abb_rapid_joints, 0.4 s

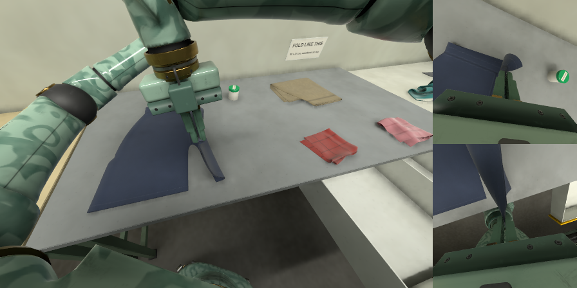R joints 133 -12 -93 78 -97 120 23, 372 106 1071, -5 -17 -98, 43 -89 13, 5. L joints 93 35 -64 73 83 -107 -82, 714 307 999, 50 20 -84, 53 -84 12, 4. Torso joints 245. Base. Head 14 49. Camera 182 19 1276, 64 16 -75, 25 -97 0
T_ROB_R: MoveAbsJ [132.5,-12.3,-92.8,78.1,-97.3,120.2,23.1], vmax, fine, tool0;
T_ROB_R: g_MoveTo 4.9;
T_ROB_L: MoveAbsJ [93.0,34.6,-63.6,72.6,83.3,-106.7,-81.6], vmax, fine, tool0;
T_ROB_L: g_MoveTo 4.0;
Set_torso [244.9];
Set_base [0.0,0.0,0.0];
Set_head [14.3,48.6];

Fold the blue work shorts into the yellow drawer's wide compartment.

T_ROB_R: MoveAbsJ [132.5,-12.3,-92.9,78.1,-97.2,120.3,23.0], vmax, fine, tool0;
T_ROB_R: g_MoveTo 0.0;
T_ROB_L: MoveAbsJ [93.0,34.6,-63.6,72.6,83.2,-106.6,-81.7], vmax, fine, tool0;
T_ROB_L: g_MoveTo 6.0;
Set_base [-37.7,80.2,-3.4];
Set_head [14.2,48.6];
